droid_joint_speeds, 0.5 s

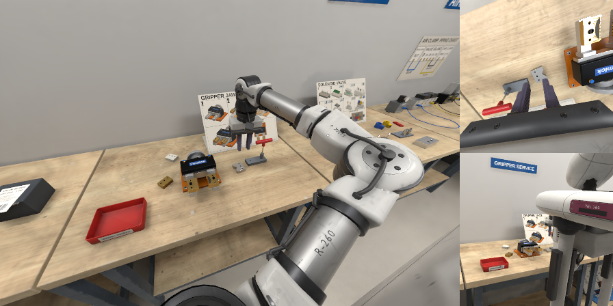R joints 81 113 -83 91 -67 95 20, 685 -275 1031, 1 0 -100, 14 99 0, 26. Torso joints 580. Base. Camera 249 -34 1385, 73 -31 -61, -39 -92 0

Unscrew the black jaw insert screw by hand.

[0.05, -0.03, 0.13, 0.37, 0.02, -0.03, 1.82, 0.77, 0.000, 0.000, 0.000, 0.000]
